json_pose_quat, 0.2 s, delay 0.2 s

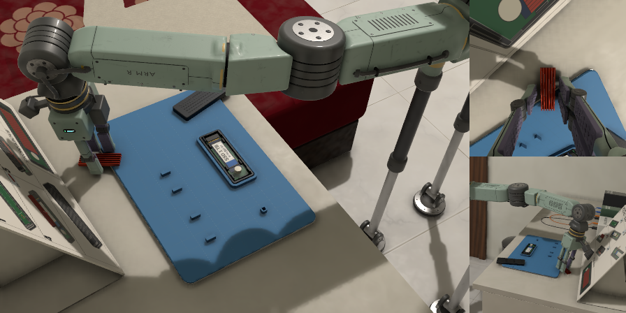R 837 -265 785, -17 1 -99, -66 -74 10, 34. Camera 1119 429 1628, -42 -50 -76, -79 61 3
{"arm": {"position": [0.837, -0.265, 0.785], "rotation": [0.025, 0.930, -0.357, -0.081], "gripper": 0.034}}

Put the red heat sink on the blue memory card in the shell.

{"arm": {"position": [0.838, -0.265, 0.784], "rotation": [0.023, 0.931, -0.356, -0.078], "gripper": 0.017}}
